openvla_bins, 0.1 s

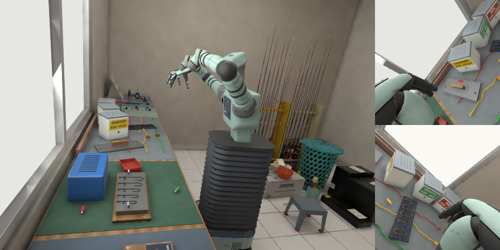R -108 -317 1714, -12 95 28, -99 -9 -10, 60, tips 13 -10 103, 13 87 104, 5 37 63. L -45 -222 1295, -12 95 28, 99 9 10, 81, tips 13 10 103, 18 -89 104, 3 -90 105. Base. Camera 569, 12 -95 -29

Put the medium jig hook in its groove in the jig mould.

123 135 131 128 125 127 143 128 131 126 128 124 124 128 128 128 128 128 128 128 128 128 255 128 128 128 128 128 128 128 128 128 128 128 128
